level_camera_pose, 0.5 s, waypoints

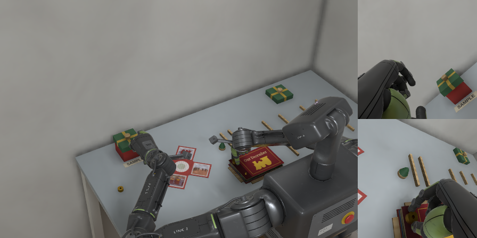R 214 1407 1431, 1 100 -1, 13 0 99, 2, tips 7 34 124, 25 58 126, 6 45 70, -10 41 63, -22 40 56. L -140 1258 1327, -35 81 47, 30 57 -77, 24, tips 16 -20 107, 16 -74 108, 6 -43 74, -10 -40 66, -22 -40 59. Base. Camera 2250, 0 64 77, 100 0 0
R554852608501600499513500599002t500500500i500500500m500500500r500500500l500500500 L465815582465581547530557423024t500500500i500500500m500500500r500500500l500500500 B500500500

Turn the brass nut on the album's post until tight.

R553852608501600499513500599000t512510496i493490496l501500500 Lt500501500m500500499l500500499
